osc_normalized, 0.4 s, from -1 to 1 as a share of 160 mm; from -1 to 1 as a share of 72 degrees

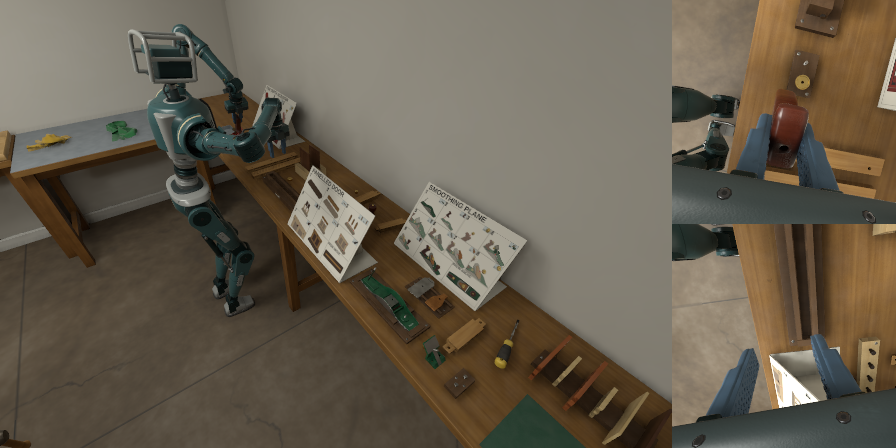R 330 -298 1134, -1 0 -100, 100 10 -1, 50. L 328 186 1116, 0 32 -95, 100 0 0, 23. Base. Camera -198 -1522 1826, 43 63 -65, 82 -57 0

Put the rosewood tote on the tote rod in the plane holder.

[0.000, 0.000, 0.000, 0.000, 0.000, 0.000, 0.09, 0.000, 0.000, 0.000, 0.000, 0.000, 0.000, 1.00, -0.075, -0.306, 0.000]
